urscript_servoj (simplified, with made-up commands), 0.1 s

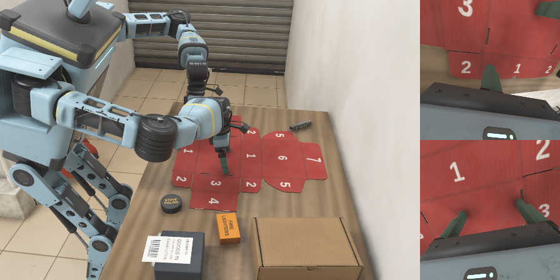R joints 101 16 -96 83 69 -76 72, 549 -46 16, 18 0 -98, -2 -100 0, 109. L joints 108 42 -104 115 84 -59 70, 424 112 47, 0 -30 -95, -5 -95 30, 0. Torso joints 426. Base. Camera 560 -1042 799, -6 82 -58, 100 7 1
right: servoj([1.7706, 0.2774, -1.6732, 1.4461, 1.1956, -1.3232, 1.2547])
right: rq_move(2)
left: servoj([1.8923, 0.7358, -1.8087, 2.0077, 1.4604, -1.0337, 1.2219])
left: rq_move(255)
set_torso([0.426])
set_base([0.000, 0.000, 0.0000])

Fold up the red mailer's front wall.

right: servoj([1.7442, 0.2684, -1.6898, 1.4171, 1.1834, -1.2958, 1.2393])
right: rq_move(0)
left: servoj([1.8460, 0.7033, -1.7920, 2.0700, 1.4434, -0.9925, 1.2423])
set_torso([0.425])
set_base([0.000, 0.000, 0.0001])
